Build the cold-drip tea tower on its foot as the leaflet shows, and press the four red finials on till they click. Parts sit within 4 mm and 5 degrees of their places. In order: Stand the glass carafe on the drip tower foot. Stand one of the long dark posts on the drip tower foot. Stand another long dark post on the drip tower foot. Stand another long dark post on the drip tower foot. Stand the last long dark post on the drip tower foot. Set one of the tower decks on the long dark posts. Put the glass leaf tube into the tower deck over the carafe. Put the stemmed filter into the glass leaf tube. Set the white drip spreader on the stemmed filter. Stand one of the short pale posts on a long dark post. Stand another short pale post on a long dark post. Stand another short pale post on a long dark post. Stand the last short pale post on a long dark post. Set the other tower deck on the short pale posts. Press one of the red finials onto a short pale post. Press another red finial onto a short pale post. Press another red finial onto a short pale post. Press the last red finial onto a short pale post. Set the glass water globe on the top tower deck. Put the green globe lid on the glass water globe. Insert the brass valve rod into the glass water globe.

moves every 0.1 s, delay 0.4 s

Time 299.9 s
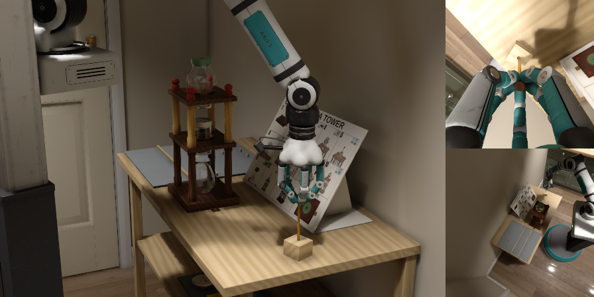C519 R549643586500600500592500538012t500487646i513496646m508511646r492511645l487496646e485502602

R489450514500498501500
R486453519501498500500t500519487i475509481m483478480r515478482l526508481
R483456524501497500500t500521486i472510478m482476477r516476479l529508478
R481459528500496501500t500522485i471510477m481474476r517475478l530509477
R479463531500496501500
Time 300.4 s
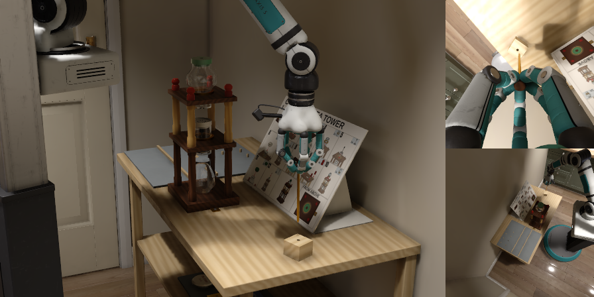C519 R548622588500600500592500539012t500487646i513496646m508511646r492511645l487496646e477487604

R477465532500496501500r517475477l530509476
R476466533501496501500
R476467534501495501500
R476467534501495501500
R477467533501495501500
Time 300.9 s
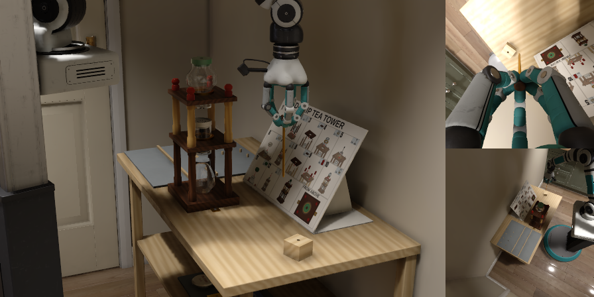C519 R539599602500600500590500544011t500487645i513496645m508511646r492511645l487496645e463469612

R476467533500495501500
R477467533500495500500
R477467534501495500500
R477467534501494501500
R477467533501494501500
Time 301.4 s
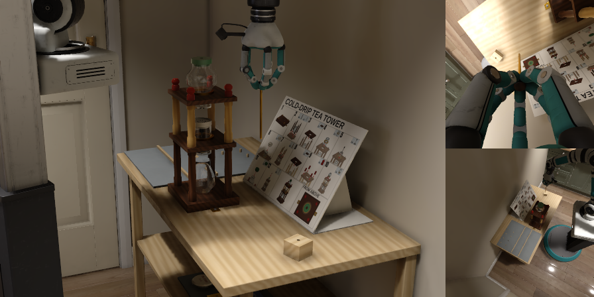C519 R526581620499600501585500552011t500487645i513496645m508511646r492511645l487496645e445457620

R477467533501495501500
R477467533501495501500
R477467533500496501500
R477467533500496501500
R478467533501496501500t500522484i471511477r516475478
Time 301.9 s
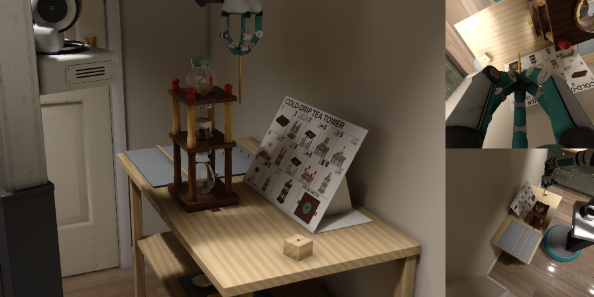C519 R513563639499600501579500561011t500487645i513496645m508511646r492511645l487496645e426450624

R478468533501496501500
R478469533501497501500
R479474532501497501500m480474475r517475477l531509475
R480482529t500523484i470511476m480473474r517474477
R486494521500499501500
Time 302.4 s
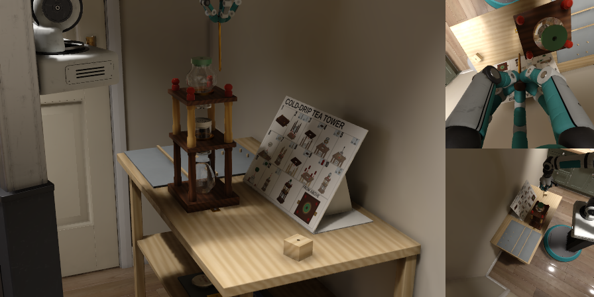C519 R501545658498600501574501567011t500487645i513496645m508511646r492511645l487496645e412448623

R492504512500499501500t500521486i473510479m481475477r516476480l529508478
R497506504t500519488i476509483m483478481r514479483l526507481
R500502500501500500500t500516490i479508486m485481484r512481486l523506484
hold
R500499498r512482486
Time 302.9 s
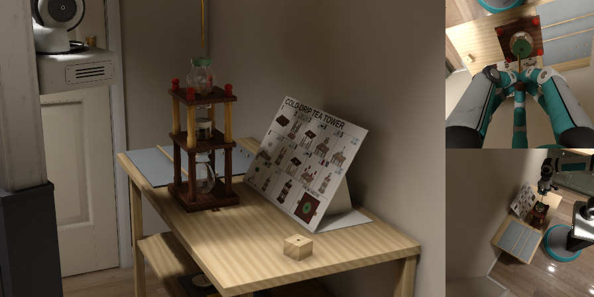C519 R490534674498600500571501570011t500487645i513496645m508511646r492511645l487496645e407448622

hold
Ri479508486l522506485
Rr512482487
R501500498
Rm486481485
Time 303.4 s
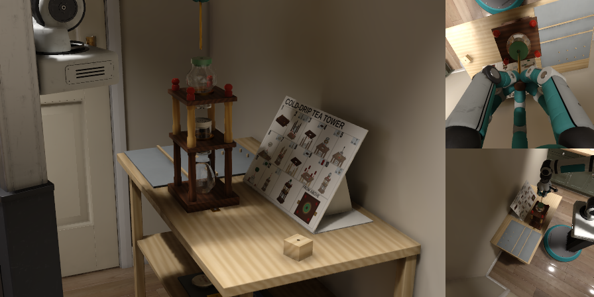C519 R489536675497600501571501571012t500487645i513496646m508511646r492511645l487496646e407448622

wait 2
R500501498
R500503498
R501504499
R501505499t501516490i480508486r511482487
R500505498
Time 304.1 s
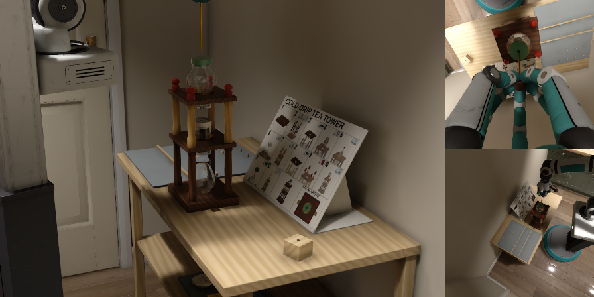C519 R489536675497600501571501571012t500487645i513496646m508511646r492512646l487496646e408448622

R500505498
R501505499
R501505499
R500504499
R500504499
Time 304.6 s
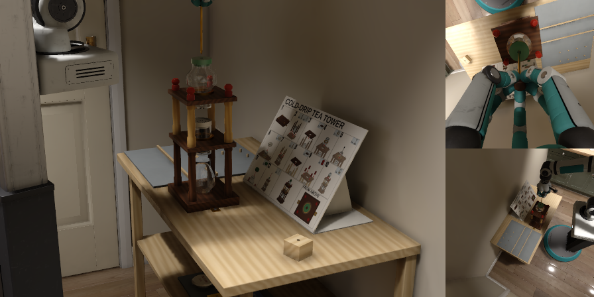C519 R490539675497600501571501571012t500487645i513496646m508511646r492511646l487496646e408448623

R500504499
R500503498
R500503498
R500504499
R500503499
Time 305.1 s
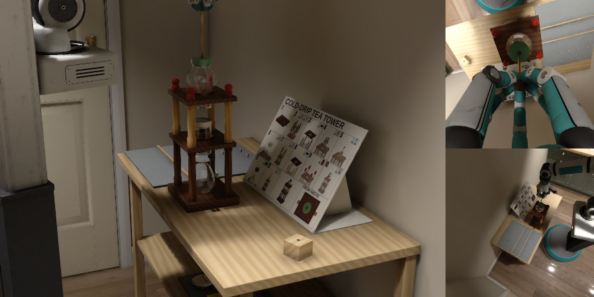C519 R490542675497600501571501571012t500487645i513496646m508511646r492511646l487496646e409448623

hold
hold
R499506498
R499515499
R499524499
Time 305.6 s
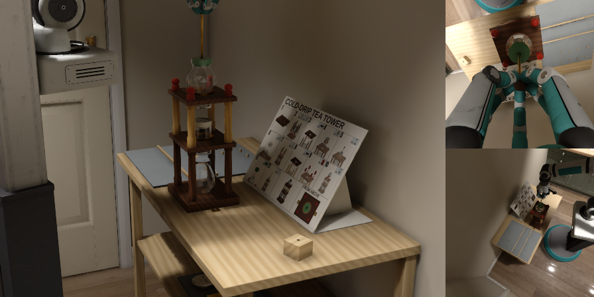C519 R490544675497600501571501571012t500487645i513496646m508511646r492511646l487496646e410448624

R500529499
R499531499
R499532499t501518488i478508484m484479481r513480484l524508482
R499532499t501520487i475509482m482476479r515478482l527509480
R499530499t501522485i472510479m481474476r517476479l529509477
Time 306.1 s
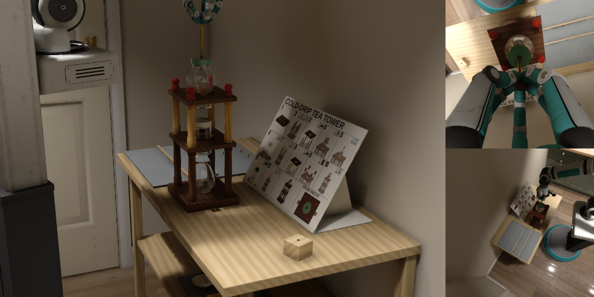C519 R490552675497600501571501571012t500487645i513496646m508511646r492511646l487496646e412448625

R499525499t501522484m481474475l530509476
R499518498t501522485
R500510498t501519487i475509482m483477479r514478482l527508480
R500504499t501515490i481507487m486481484r511482487l521506485
R500501499t501515490
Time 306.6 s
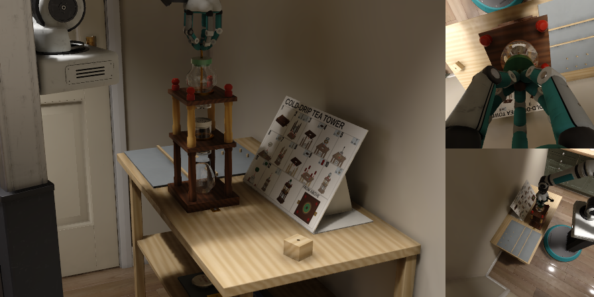C519 R489569675497600501571501571011t500487645i513496646m508511646r492511646l487496645e419449629

Rt501516490
Rt501516490i480508487l522507485
hold
Rt501513492i485506490m488485488r509486490l517505489
Rt500504498i494502497m496495497r503495497l506502497
Rt500499500i500500499m500501500r499500500l499500500
Ri501500500
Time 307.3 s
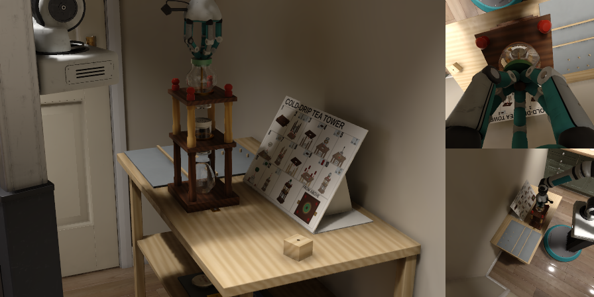C519 R489574675497600501571501571012t500487645i513496646m508511646r492511646l487496646e422450631

Rm500500499r500501500
Rt500500499i500500499m500500499l500500499
Rt500497499i502499499m502502499r498502499l497499499
Rt500498500i501500500m501501500r499501500l498499500
R499495497t500496500i504499500m502503500r497504500l496499500
R499487494t500493501i507498501m504505501r496506501l494498501
R500482484t500490501i510497501m506508501r494508501l491497501
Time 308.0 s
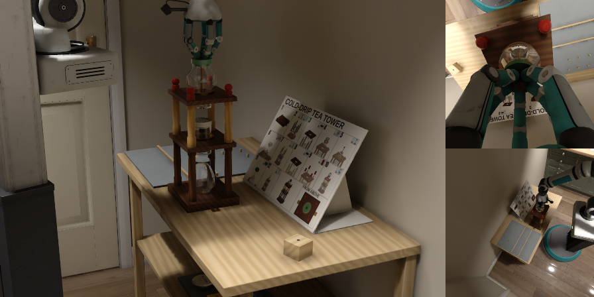C519 R489574675497600501571501571016t500484646i515495646m510513646r491513646l485496646e422450631

R500480471t500489501i511496501m507509501r493509501l489496501
R499479460t500491500i509497500m506508500r494508500l490496500
R499479453i506498500r496505500
R500480453l497499500
R500483457
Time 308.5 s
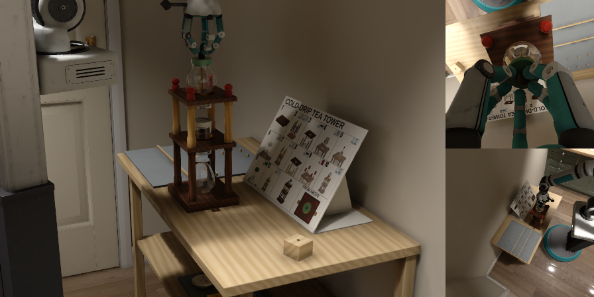C519 R489569672497600501571501571031t500476646i522493646m514518646r487519646l478493646e419449629

R500487466
R500491476
R500495487
R500498495
hold
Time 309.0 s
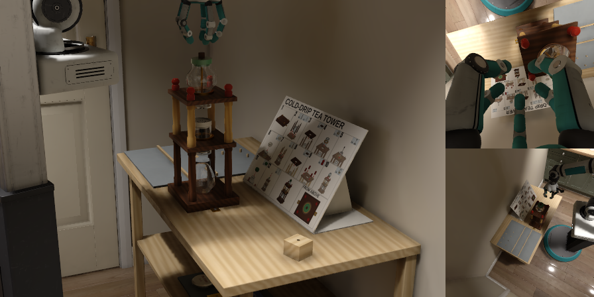C519 R489559649497600502571500571050t500467646i531490647m519526646r481526646l469490646e406448621

hold
hold
hold
hold
hold
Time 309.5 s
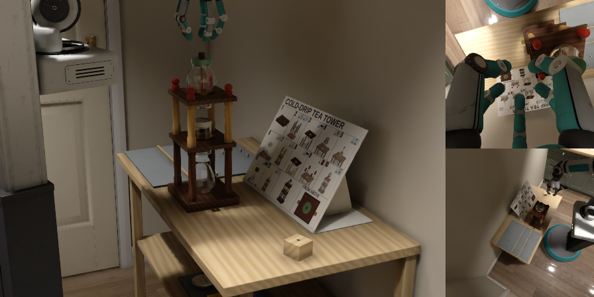C519 R489556643497600501571501571050t500467646i531490647m520526646r481526646l469490646e403448620

hold
hold
hold
hold
hold
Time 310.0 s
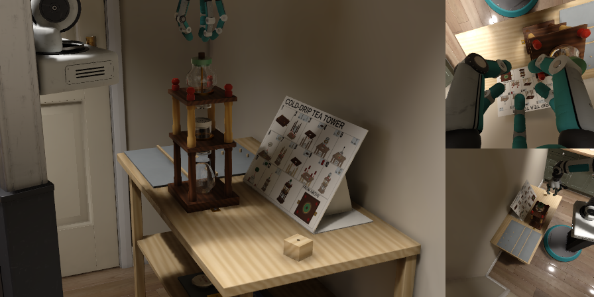C519 R489556643497600501571501571050t500467646i531490647m520526646r481526646l469490646e403448620

done
